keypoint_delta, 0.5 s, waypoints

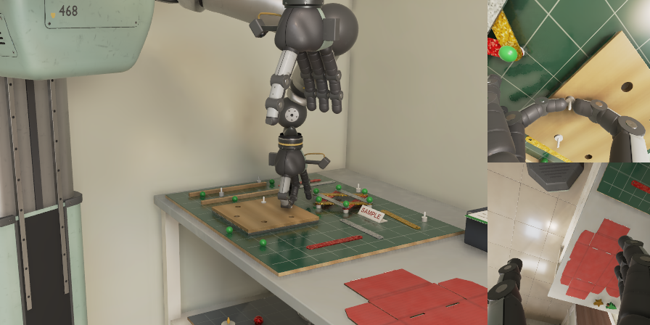R 85 136 912, 0 100 0, 59 0 81, 126, tips 0 -75 145, 23 74 147, 0 74 147, -23 74 147. L 114 460 1442, 1 100 0, -37 1 -93, 7, tips 0 14 129, 23 -91 138, 0 -10 131, -23 -91 138. Base. Camera 487, 0 24 97, 100 0 0

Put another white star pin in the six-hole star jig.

R500500500500500500500500500 L501500500494499487504499511t500505500i500491493m500492500r500491494 B500500500
